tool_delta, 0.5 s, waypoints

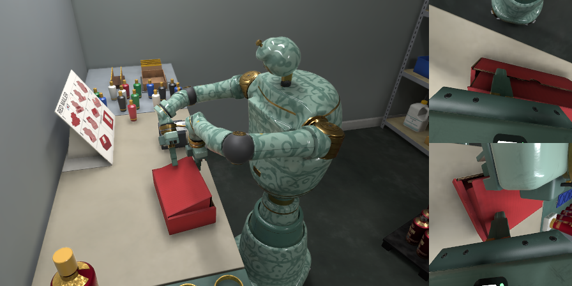R -152 754 986, 19 81 -55, 28 -58 -76, 0. L -62 786 996, -1 100 4, 35 4 -94, 0. Base. Camera 875, 0 56 83, 100 -1 0

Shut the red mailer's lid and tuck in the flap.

R507494500506498494500 L504546471522500501501 B500500500
